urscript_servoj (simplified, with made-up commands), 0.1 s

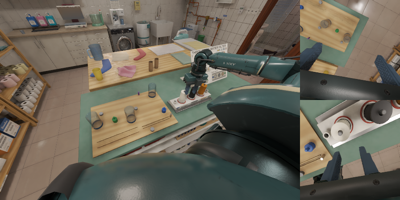R joints 80 95 -89 104 -91 81 32, 342 -509 156, 0 0 -100, -39 -92 0, 38. L joints 149 3 -120 56 151 -107 47, 416 29 569, 0 0 -100, 0 100 0, 110. Torso joints 494. Base. Head -34 46. Camera 96 -46 563, 57 -39 -72, -57 -82 0
right: servoj([1.3897, 1.6494, -1.5449, 1.8155, -1.5943, 1.4127, 0.5654])
right: rq_move(166)
left: servoj([2.6082, 0.0499, -2.0865, 0.9851, 2.6353, -1.8725, 0.8194])
left: rq_move(0)
set_torso([0.494])
set_base([0.000, 0.000, 0.0000])
set_head([-0.6011, 0.7997])

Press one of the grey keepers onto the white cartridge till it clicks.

right: servoj([1.3639, 1.6271, -1.5308, 1.9817, -1.6258, 1.4059, 0.6774])
left: servoj([2.6090, 0.0505, -2.0864, 0.9864, 2.6354, -1.8718, 0.8198])
set_base([0.000, 0.000, -0.0001])
set_head([-0.5982, 0.7970])
